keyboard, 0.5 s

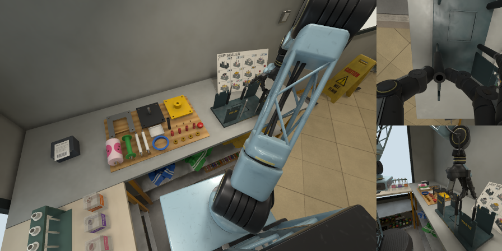R 482 650 764, -1 100 3, -40 -3 91, 12, tips 0 -19 175, 30 99 175, 0 16 177, -30 102 174. Base. Head -19 53. Camera 888, 0 80 60, 100 0 0

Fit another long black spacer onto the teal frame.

> a1 f88 x12
